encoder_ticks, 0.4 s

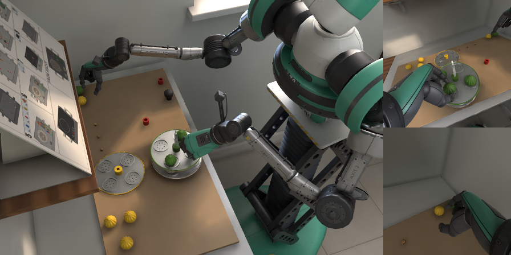R joints 20 27 14 77 8 -60 51, 563 -522 84, 34 17 -93, 50 -87 2, 28, tips 15 17 124, 15 77 126, 6 43 74, -10 40 66, -21 39 59. L joints 24 21 -59 119 10 -73 69, 360 -94 118, -5 -42 -91, -99 13 0, 17, tips 15 -25 124, 15 -69 126, 7 -44 69, -10 -41 61, -21 -40 55. Torso joints 377. Base. Camera 718 609 1152, -29 -57 -77, -89 45 0
2276,2352,2203,2918,2136,1366,2629,28,15,17,124,15,77,126,6,43,74,-10,40,66,-21,39,59,2323,2291,1375,3407,2163,1221,2833,17,15,-25,124,15,-69,126,7,-44,69,-10,-41,61,-21,-40,55,377,0,0,2048

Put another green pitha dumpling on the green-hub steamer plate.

2397,2379,2217,2693,2119,1463,2644,28,15,17,124,15,77,126,6,43,74,-10,40,66,-21,39,59,2323,2292,1375,3408,2164,1221,2833,2,15,-29,123,15,-64,125,7,-44,69,-10,-41,61,-21,-40,55,377,0,0,2048
